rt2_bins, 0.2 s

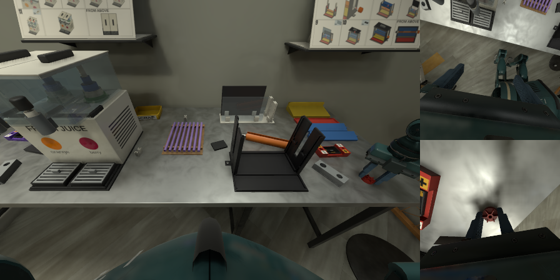R 397 -568 11, 0 1 -100, -70 -71 0, 32. L 257 328 421, 0 0 -100, 0 -100 0, 110. Base. Head 0 41. Camera 114 0 437, 75 0 -66, 0 -100 0

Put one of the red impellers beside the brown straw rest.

0 128 130 152 128 128 128 255 128 128 128 128 128 128 0 128 128 128 128 128
